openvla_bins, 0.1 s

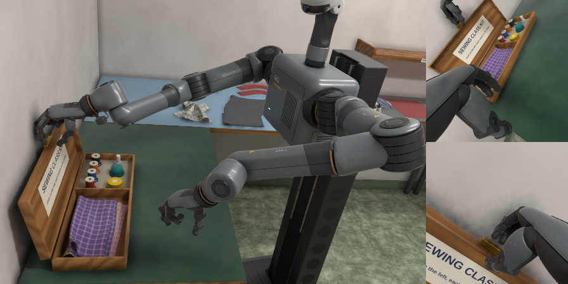R -467 -10 1081, -48 79 39, -87 -36 -34, 33, tips 17 22 124, 26 71 125, 6 71 125, -13 40 67. L -78 213 968, -12 87 48, 88 32 -36, 59, tips 17 -9 123, 27 -85 124, 6 -85 124, -13 -40 67. Camera 1625, 12 -87 -48

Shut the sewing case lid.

128 129 128 128 128 128 90 128 128 128 128 128 128 128 128 128 128 128 128 128 128 128 128 128 128 159 128 128 128 128 128 128 128 128 128 128 128 128
